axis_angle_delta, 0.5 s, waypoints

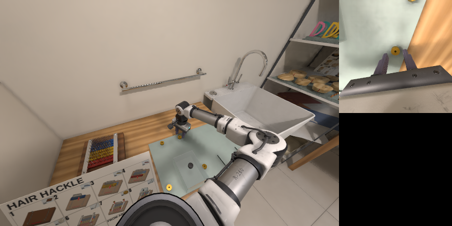R 704 -171 811, 0 0 -100, 77 63 0, 40. Base. Camera 253 -15 1418, 74 -14 -66, -18 -98 0

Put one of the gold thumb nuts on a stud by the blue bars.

position: 0.0 0.0 -2.4; rotation: 0.00 -0.01 1.00 7.4
base: 0.0 0.0 0.0
